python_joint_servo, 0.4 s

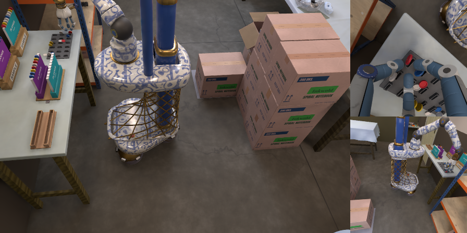R joints 46 48 -1 88 1 45 -146, 421 -382 818, -1 0 -100, -15 99 0, 19, tips 0 -18 147, 15 9 146, -15 9 146. Torso joints 513. Base. Camera -14 1177 1915, -12 -58 -80, -99 13 6
arm.servo_j([0.799, 0.831, -0.019, 1.528, 0.015, 0.790, -2.542])
arm.gripper.move(0.019)
arm.move_thumb(0.000, -0.018, 0.147)
arm.move_index(0.015, 0.009, 0.146)
arm.move_middle(-0.015, 0.009, 0.146)
torso.move(0.513)
base.move(0.000, 0.000, 0.000)

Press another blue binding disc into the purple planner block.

arm.servo_j([0.800, 0.874, -0.020, 1.532, 0.018, 0.743, -2.524])
arm.gripper.move(0.020)
arm.move_thumb(0.000, -0.018, 0.146)
arm.move_index(0.016, 0.009, 0.146)
